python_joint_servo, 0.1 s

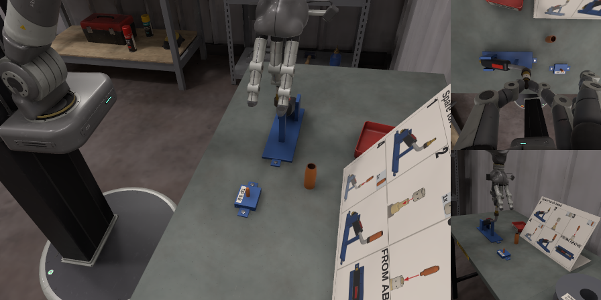R joints 8 28 16 77 -35 91 79, 664 26 238, -1 0 -100, -15 -99 0, 2, tips 0 -13 175, 30 110 169, 0 13 177, -30 112 167. Torso joints 663. Camera 708 -630 629, -21 71 -68, 98 19 -9
arm.servo_j([0.141, 0.496, 0.274, 1.336, -0.606, 1.591, 1.383])
arm.gripper.move(0.002)
arm.move_thumb(0.000, -0.013, 0.175)
arm.move_index(0.030, 0.110, 0.169)
arm.move_middle(0.000, 0.013, 0.177)
arm.move_ring(-0.030, 0.112, 0.167)
torso.move(0.663)

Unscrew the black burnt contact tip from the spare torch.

arm.servo_j([0.194, 0.504, 0.351, 1.333, -0.647, 1.599, 0.972])
arm.gripper.move(0.000)
arm.move_thumb(0.000, 0.022, 0.154)
arm.move_index(0.030, 0.109, 0.170)
arm.move_middle(0.000, -0.037, 0.141)
arm.move_ring(-0.030, 0.104, 0.172)
